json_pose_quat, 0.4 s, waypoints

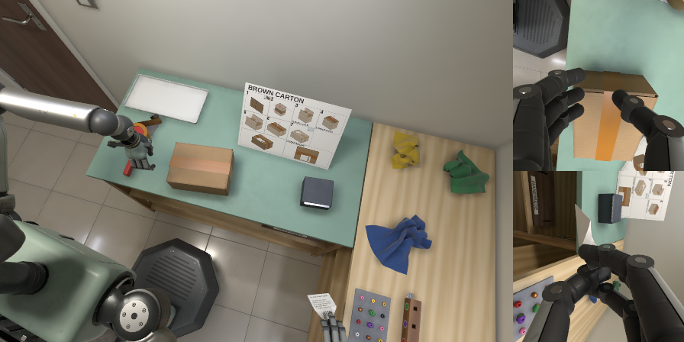R 241 -698 228, 82 31 -49, 44 21 87, 0, tips 0 4 143, 23 -10 139, 0 14 149, -23 -13 138. L 473 103 203, -1 -2 -100, 95 30 -2, 30, tips 0 25 145, 23 -23 147, 0 -23 147, -23 -23 146. Base. Camera 256 -446 1224, 31 15 -94, 42 -91 0
{"right": {"position": [0.241, -0.698, 0.228], "rotation": [0.296, 0.473, 0.721, 0.411], "gripper": 0.000, "thumb": [0.000, 0.004, 0.143], "index": [0.023, -0.010, 0.139], "middle": [0.000, 0.014, 0.149], "ring": [-0.023, -0.013, 0.138]}, "left": {"position": [0.473, 0.103, 0.203], "rotation": [0.002, 0.592, 0.806, -0.011], "gripper": 0.030, "thumb": [0.000, 0.025, 0.145], "index": [0.023, -0.023, 0.147], "middle": [0.000, -0.023, 0.147], "ring": [-0.023, -0.023, 0.146]}, "base": [0.000, 0.000, 0.000]}

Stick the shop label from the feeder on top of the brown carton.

{"right": {"position": [0.240, -0.705, 0.223], "rotation": [0.294, 0.475, 0.719, 0.413], "gripper": 0.001, "thumb": [0.000, 0.018, 0.135], "middle": [0.000, -0.026, 0.124]}, "left": {"position": [0.472, 0.096, 0.203], "rotation": [0.000, 0.593, 0.805, -0.008], "gripper": 0.031, "thumb": [0.000, 0.024, 0.145], "index": [0.023, -0.022, 0.147], "ring": [-0.023, -0.023, 0.147]}, "base": [0.000, -0.002, -0.001]}
